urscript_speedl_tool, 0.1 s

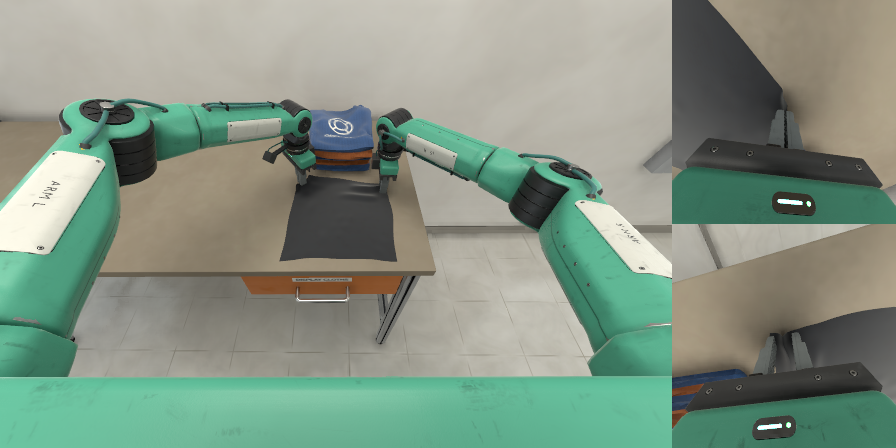R 147 594 612, 0 100 1, -5 1 -100, 24. L -105 571 615, 0 100 4, -59 -3 81, 2. Base. Head 0 52. Camera 1407, 0 79 61, 100 0 0

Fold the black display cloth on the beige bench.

speedl(in_tool([0.006, 0.004, 0.000, 0.07, -0.01, 0.00]), a=5) # right
rq_move(206) # right
speedl(in_tool([0.000, 0.000, 0.000, 0.00, 0.00, 0.00]), a=5) # left
rq_move(255) # left
set_base([0.000, 0.000, 0.00])
set_head([0.00, 0.00])
